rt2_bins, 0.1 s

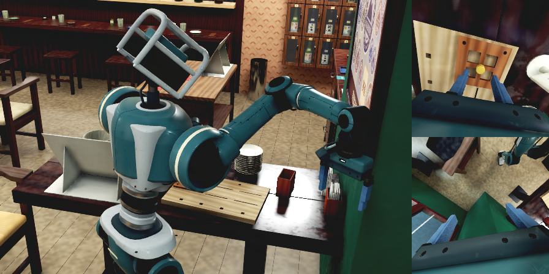R 257 -524 1202, 0 0 -100, 0 100 0, 110. L 441 329 844, 1 0 -100, 86 52 1, 50. Base. Camera -639 -1062 1800, 58 70 -41, 78 -63 3

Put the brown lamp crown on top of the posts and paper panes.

0 128 128 128 128 128 128 0 128 128 122 128 128 128 138 128 128 128
